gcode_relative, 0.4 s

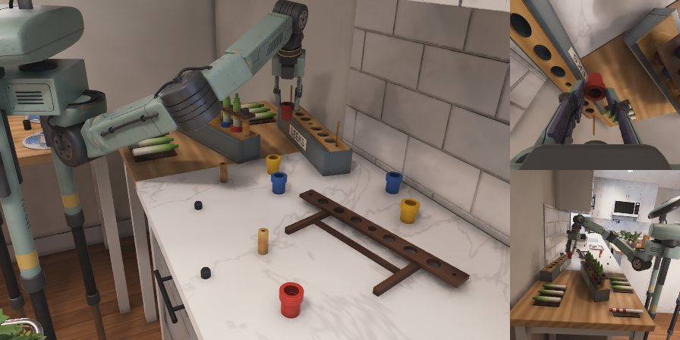R 740 176 159, 5 34 -94, -99 15 0, 37. Base. Camera 606 -991 512, 3 90 -44, 100 -3 1

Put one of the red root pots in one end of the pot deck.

G91 G1 X22.6 Y88.5 Z-6.0 A-2.1 B0.4 C5.9 S31.9
